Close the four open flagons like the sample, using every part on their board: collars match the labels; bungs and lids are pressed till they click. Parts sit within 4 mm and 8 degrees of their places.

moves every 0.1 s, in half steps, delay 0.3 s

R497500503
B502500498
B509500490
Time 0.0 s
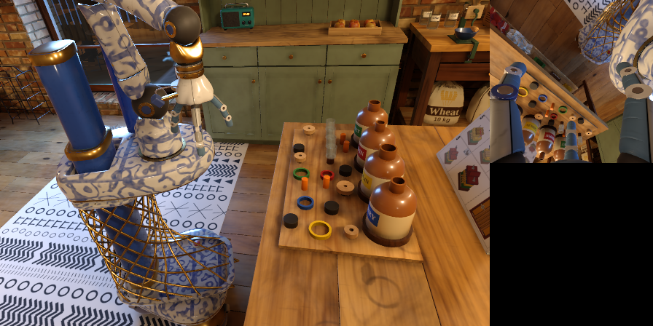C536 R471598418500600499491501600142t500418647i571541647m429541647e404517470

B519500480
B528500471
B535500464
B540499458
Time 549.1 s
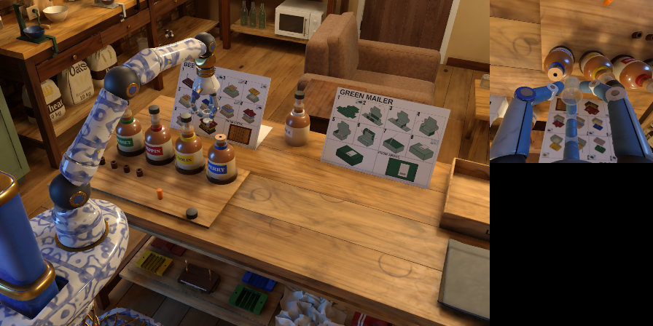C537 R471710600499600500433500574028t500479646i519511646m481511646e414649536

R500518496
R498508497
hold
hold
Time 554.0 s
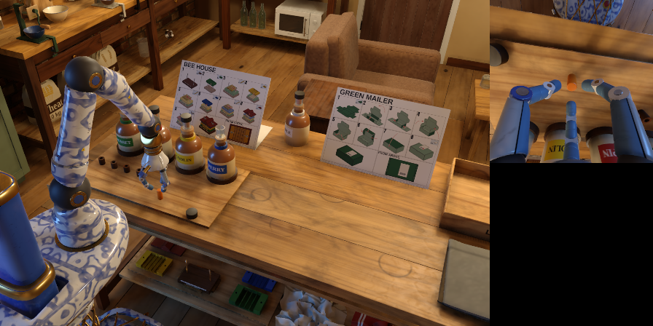C537 R422761566500600500432500573037t500473646i523514647m477513646e392633520

R498520497
R498522497t500505500i496497500m504498500
R498518497t500505500i496498500m504498500
R498512497t500505500i496498500m504498500
Rt500505500i496498500m504498500
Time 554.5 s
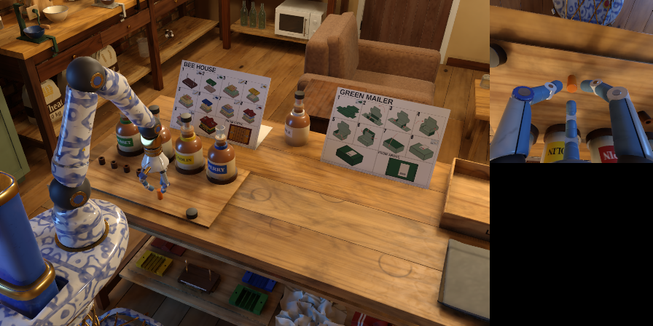C537 R422764566500600500432500573029t500478646i520511647m480511646e394634522

Rt500505500i495497500m504498500
Rt500505500i495497500m504498500
Rt500505500i495497500m504498500
Rt500501499i498499499m501499499
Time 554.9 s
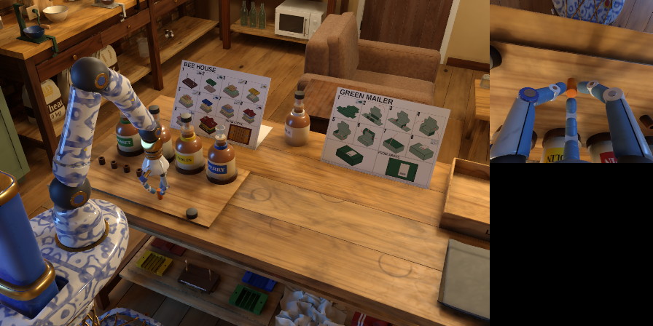C537 R422765566500600500432500573020t500483646i516509647m484509646e395635523

Rt500503498i494497497m505497497
Rt500507496i490495494m509495495
Rt500509496i489493493m511494494
hold
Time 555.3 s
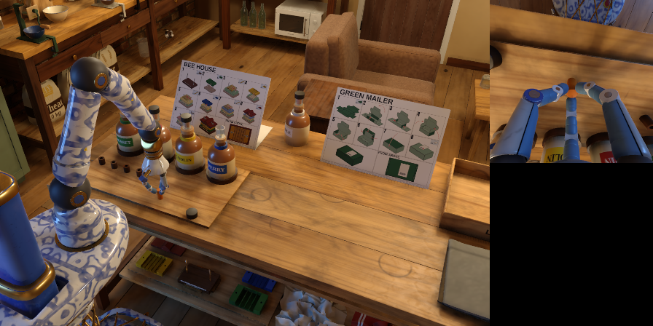C537 R422765566500600500432500573016t500486647i514508647m485508647e394635522

Ri490494494
Ri490494495
R499496498
R501480497
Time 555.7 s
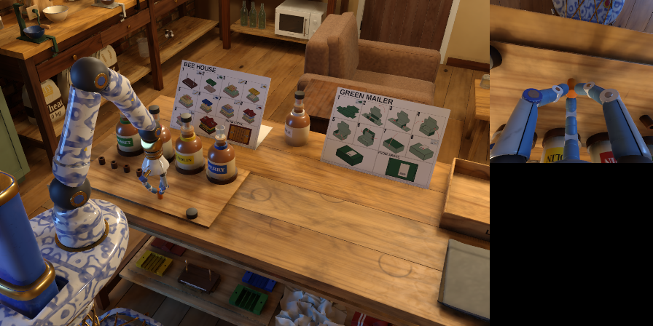C537 R422765566500600500432500573013t500487646i512507646m486508646e394635523

R504460500
R516436507
R532418518
R547414527
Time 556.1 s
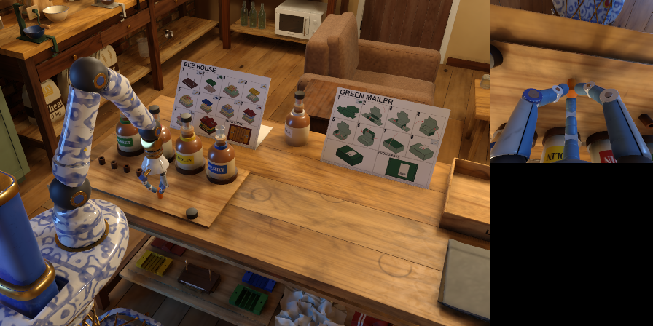C537 R422763566501600500432500573013t500487646i513507646m486508646e392633520

R558416533
R564422538
R569426540
R573430542
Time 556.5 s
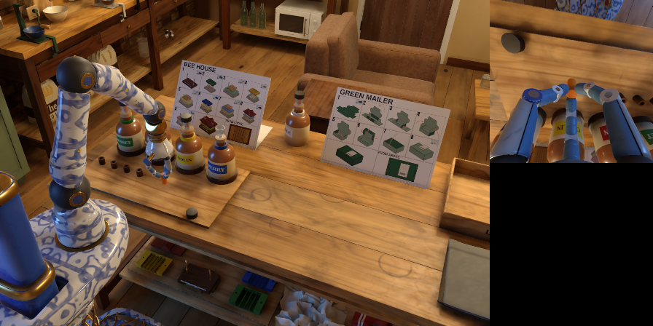C537 R431743571500600500432500573013t500487646i513507646m486508646e388631515

R576432543
R576436543
R577438544e576542552
R577438544e580550557
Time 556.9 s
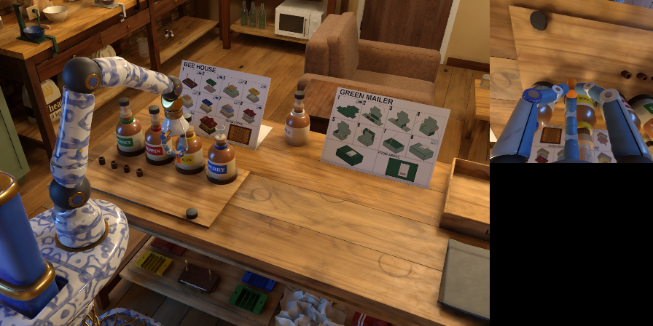C537 R445730580500600500432500573013t500487646i513507646m486508646e395634519

R578438543
R577440544
R573448542
R559472531501500502500
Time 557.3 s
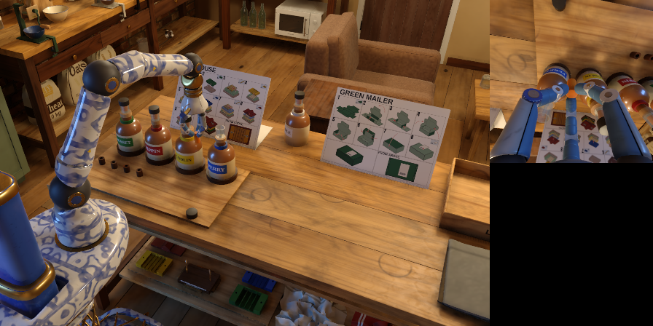C537 R463714591500600500432500573013t500487646i513507646m486508646e406640526

R540496520
R520516509
R504524500
R498520497
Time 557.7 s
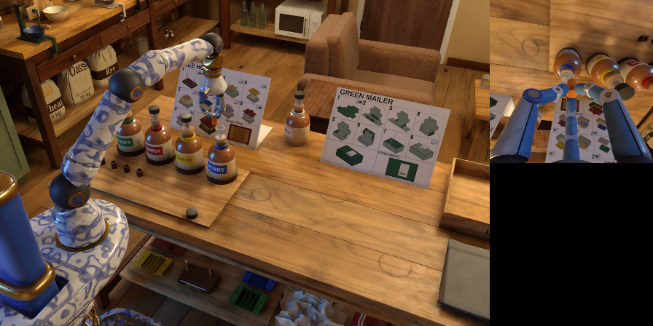C537 R475707598499600500432500573013t500487646i513507646m486508646e418652536

hold
hold
hold
R497508492501500497500
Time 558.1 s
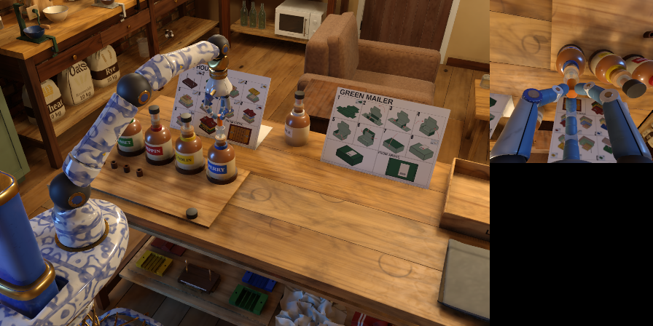C537 R477710599499600500432500573013t500487646i513507646m486508646e418653537

R499514494
R499518494
R497522495
R497526495
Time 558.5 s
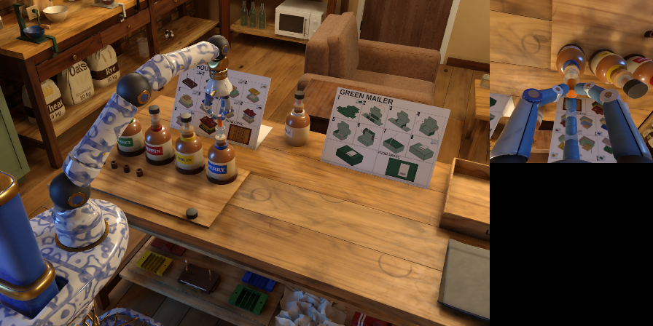C537 R477711599500600500432500573013t500487646i513507646m486508646e418652536

R497528495
R498526497
R498520497
R498512497
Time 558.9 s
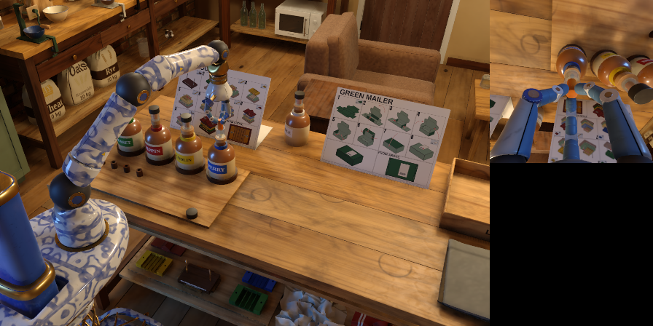C537 R477715599500600500432500573013t500487646i513507646m486508646e418652536

R497506495
hold
hold
R498502497t500506497i492495496m508497497
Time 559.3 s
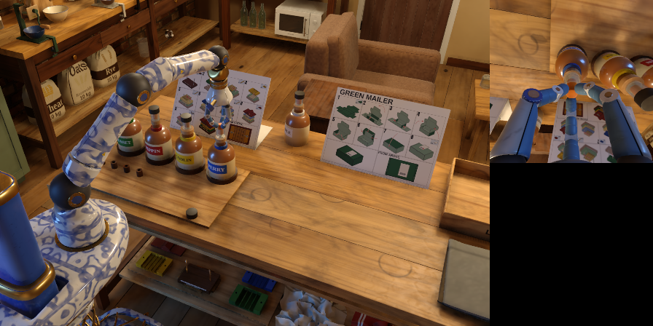C537 R477719599500600500432500573013t500487646i513507646m486508646e418652536

R498504497t500502499i497498499m503499499
Rt500499500i501500500m499500500
R497504495t500499500i501501500m499500500
Rt500498500i502501500m498501500
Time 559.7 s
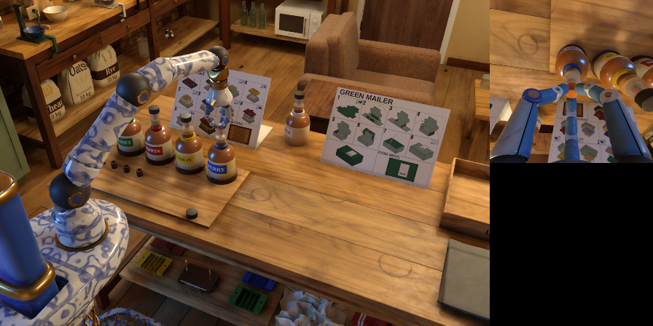C537 R477719599500600500432500573014t500486646i513508647m486508646e418652536

Rt500498500i502501500m498501500
Rt500493500i506503500m495503500
R497498495t500488500i512507500m490506500
R497482495t500485500i517510499m488507500
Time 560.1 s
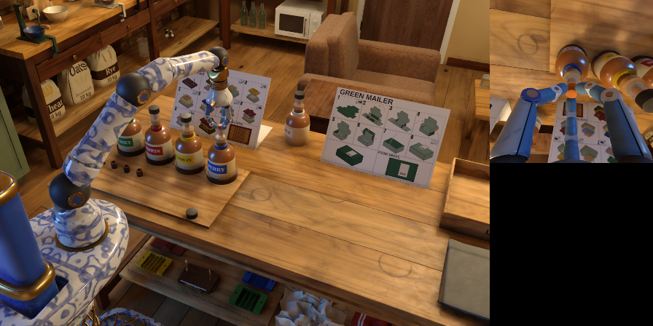C537 R477719599500600500432500573018t500484646i514508646m484509646e418652536

R497466495i511507500m492505500
R495460491i505503500
R492464484
R483486461i499499500
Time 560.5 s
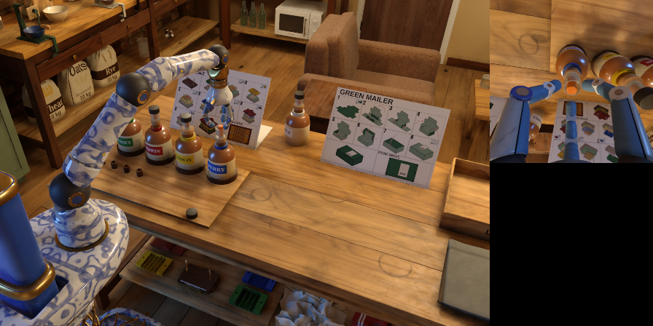C537 R477715599500600500432500573047t500470646i528516646m473515646e418652536

R471512438
R464530419
R461540411
R459546408
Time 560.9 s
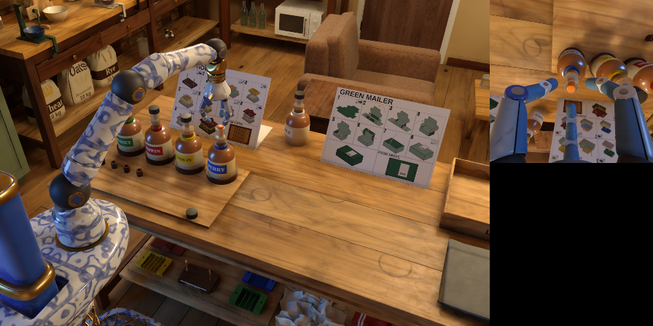C537 R474712592501600500432500573049t500468646i529516646m472516646e413646530

R459546408
R460548409498498501500
R461552411
R464558414
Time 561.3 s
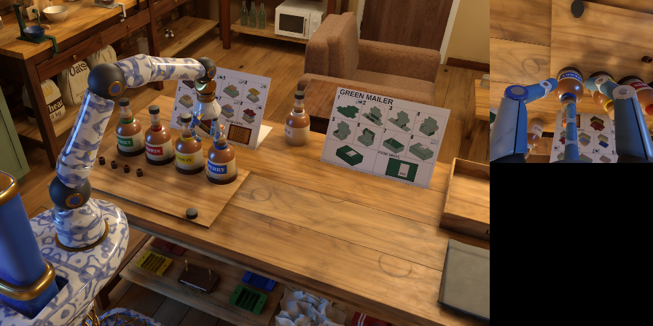C537 R465722571501600501432500573049t500468646i528516646m472516646e403636518

R466564418
R468572426
R472580435
R478588445
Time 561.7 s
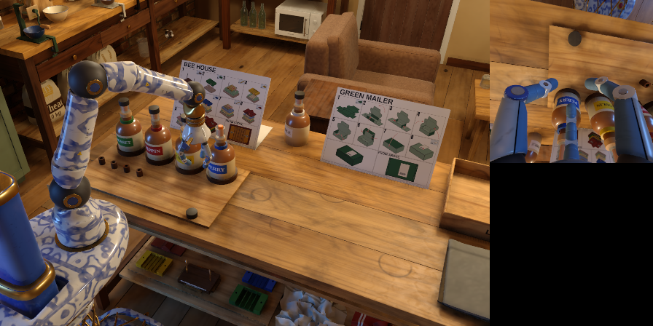C537 R457735554500600501432500573049t500468646i528516646m472516646e395632511

R483594457
R489594471
R492588484
R496564490
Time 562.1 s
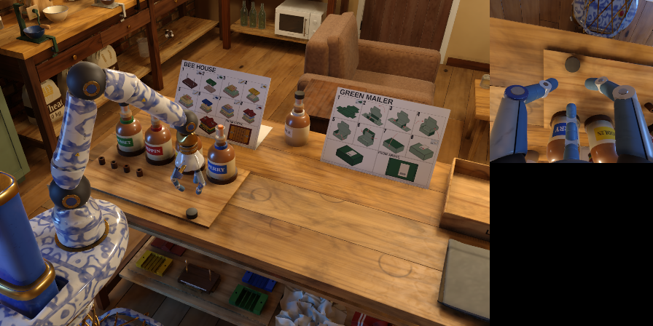C537 R453754544500600500432500573049t500468646i528516646m472516646e399633510

R497538495
R498516497
R499506498
hold
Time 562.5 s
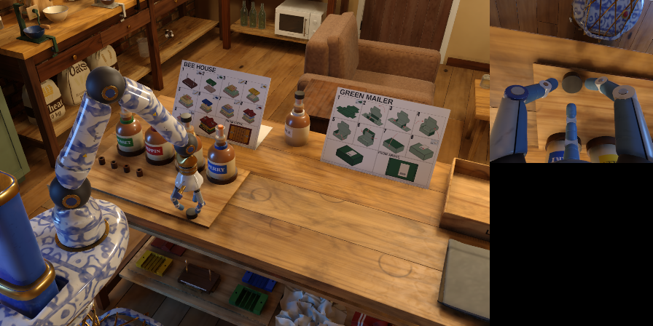C537 R452766542500600500432500573049t500468646i528516646m472516646e407637513

hold
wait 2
R499512498t500505500i496498500m504498500
R497524499
R497526499m504498500
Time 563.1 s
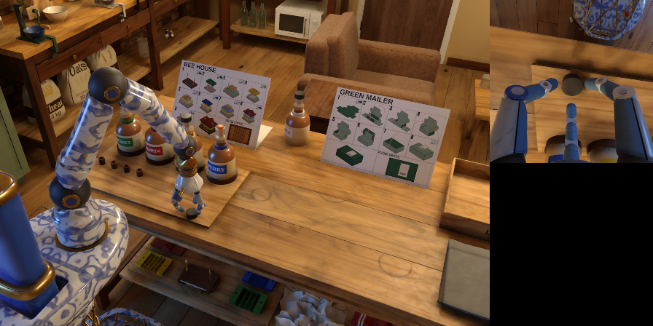C537 R452766543500600500432500573049t500468646i528516646m472516646e408638514

R498522497t500505500i496498500m504498500
R500512496t500505500m504498500
Ri497498500m504498500
R499502498t500502499i497498499m504498499
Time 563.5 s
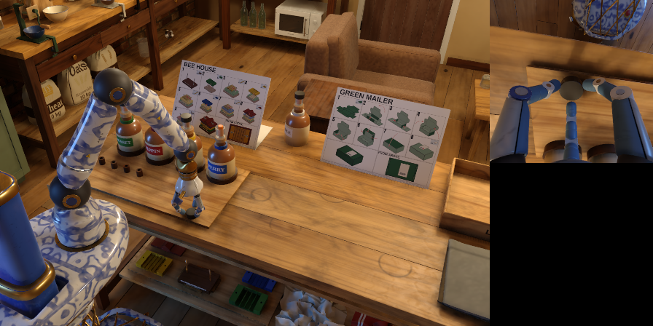C537 R452771543500600500432500573039t500473646i524514646m476514646e411640515

Rt500507497i490494496m510494496
Rt500512495i484491493m515490492
Rt500512495i484491493m516490492
Rt500512495
hold
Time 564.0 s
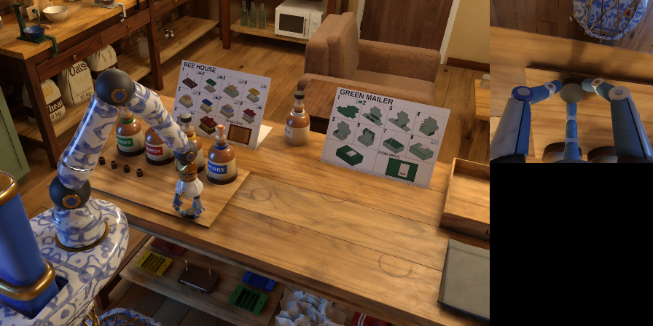C537 R452771543500600500432500573035t500475646i523513646m478513646e411640515

R500498496
R499482498
R501462502
R507436515
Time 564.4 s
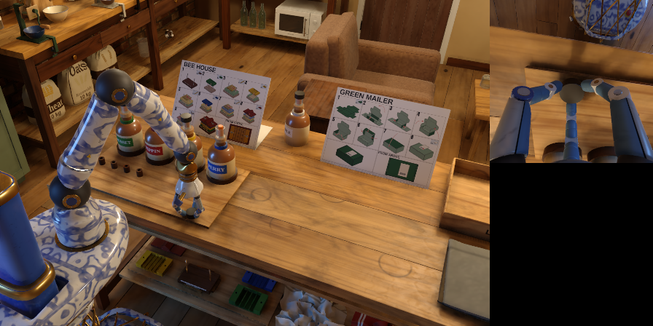C537 R452771543500600500432500573034t500476646i522513646m478513646e411640515

R513418529
R518412545502494499500
R523414556503490498500
R526420564503488498500
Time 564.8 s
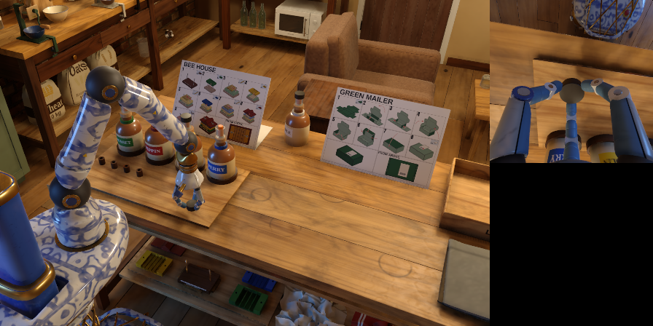C537 R454759546500600500432500573034t500476646i522513646m478513646e404636513

R529422569505486497500
R530426571504486495500
R531430573504486495500
R531432577504484495500
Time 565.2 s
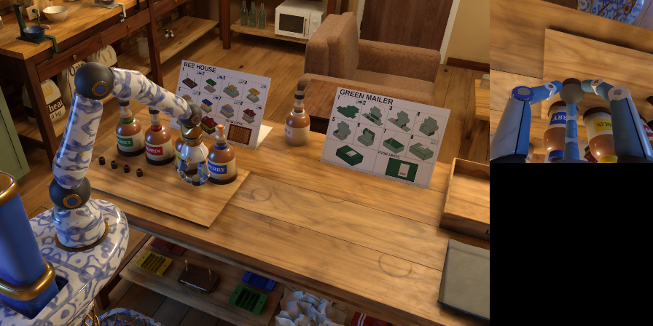C537 R459741560502600502426500567034t500476646i522513646m478513646e400634514

R531432577504484495500
R533434576504484495500
R533436576506486494500
R533438576506486494500
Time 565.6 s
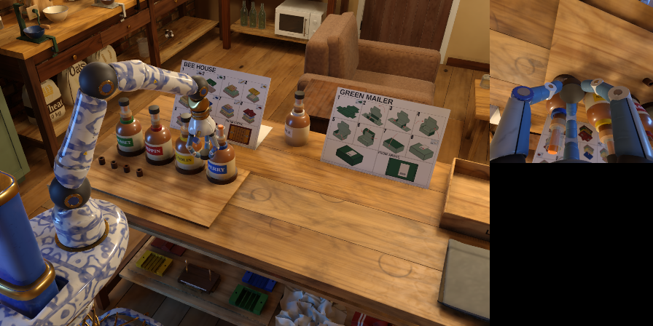C537 R467724578506600505418502557034t500476646i522513646m478513646e403636518

R529444574504486495500
R524466558504488495500
R518492541504490495500
R507512519502492496500
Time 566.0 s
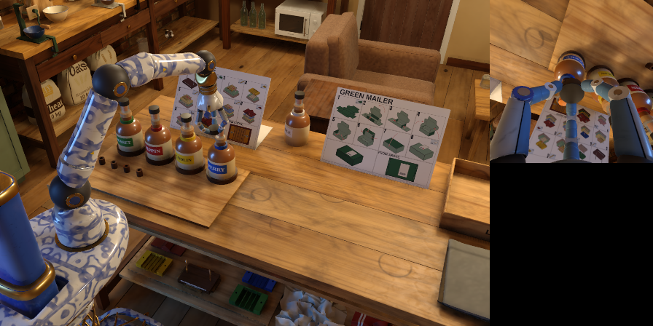C537 R474712594508599508413503549034t500476646i522513646m478513646e409642525

R500522504
R499516498
R500506496
hold
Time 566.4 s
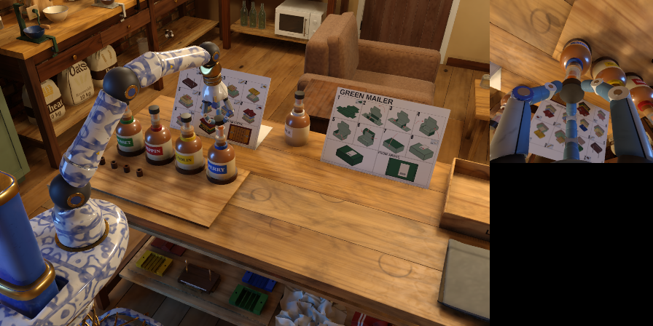C537 R476713599510599509411505545034t500476646i522513646m478513646e412645529

hold
hold
hold
Ri484493493
hold
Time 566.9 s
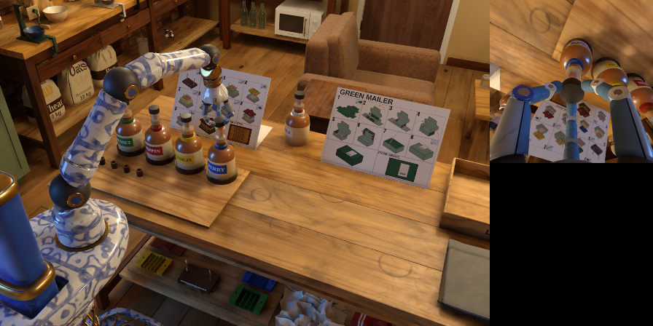C537 R476714599510599509411505545034t500476646i522513646m478513646e412645529

hold
R498510497497500499500
R497516495
R498518497497500499500
R498512497
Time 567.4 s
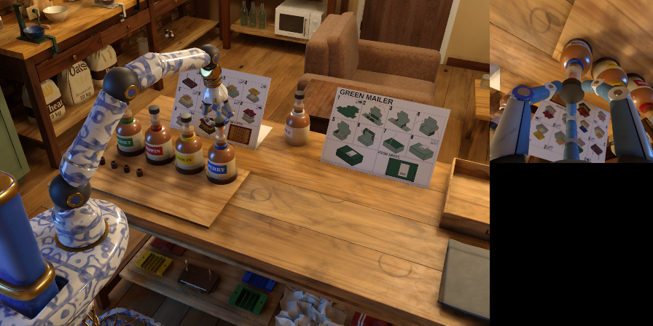C537 R476715598510599508411505545034t500476646i522513646m478512646e412645529

R499508498
R502504499
R502504499500500500500
R501504497498500501500i485491493m516492492
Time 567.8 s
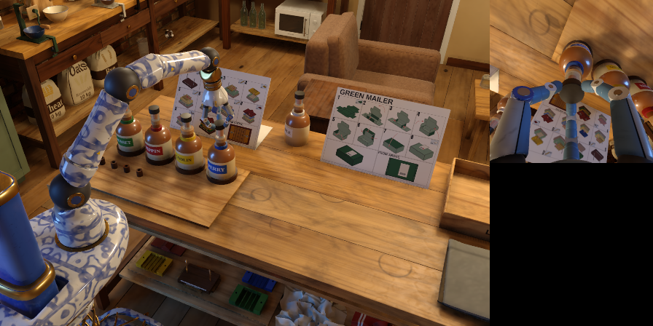C537 R476717599510599507411506545034t500476646i522513646m478512646e413645530

R499504498494500506500
R501506497490500511500
R501508497488500512500
R500508496488500512500
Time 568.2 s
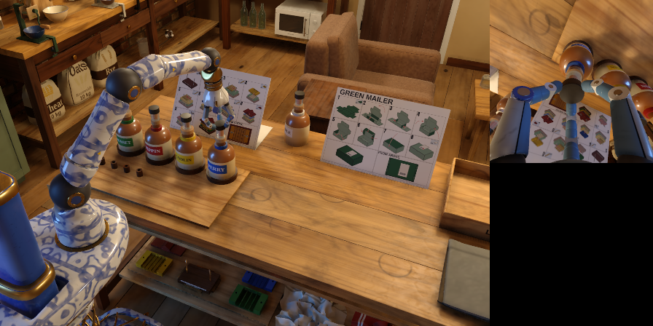C537 R477718599509599505411505545034t500476646i522513646m478513646e414647531

R497506495494500509500
R497504495498500504500
hold
hold
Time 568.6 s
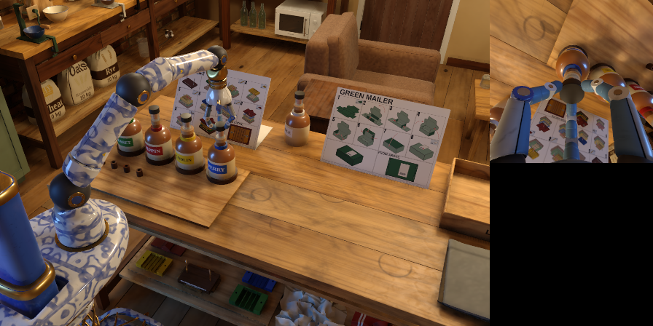C537 R477719599500600498411501545034t500476646i522513646m478513646e419653536

hold
hold
hold
hold
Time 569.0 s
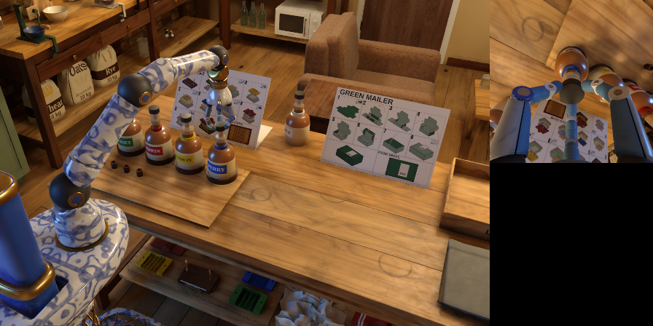C537 R477719599500600498411501545034t500476646i522513646m478513646e419653536

R498504497
Rt500520490i474486485m525485486
R497508495t500531482i463480472m537478473
R497514495t500532481i461479470m538477470
